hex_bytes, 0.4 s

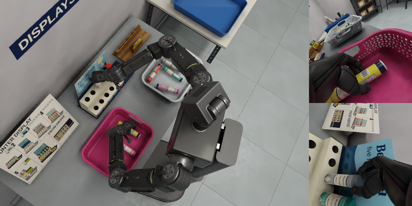R -124 1412 674, -16 86 48, -95 1 -32, 25, tips 12 19 104, 20 56 105, 5 57 106, -9 36 47, -18 35 43. L 86 1609 433, 17 98 -10, -52 0 -86, 34, tips 13 -16 105, 20 -63 105, 5 -63 106, -8 -34 55, -18 -33 50. Base. Camera 1641, 13 93 36, 99 -14 0

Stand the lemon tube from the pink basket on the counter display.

83480685A800800800E1381080A7F4800800800800800800800800800800800800800800800800800800920800800800800800800800800800800800800800800800800800800
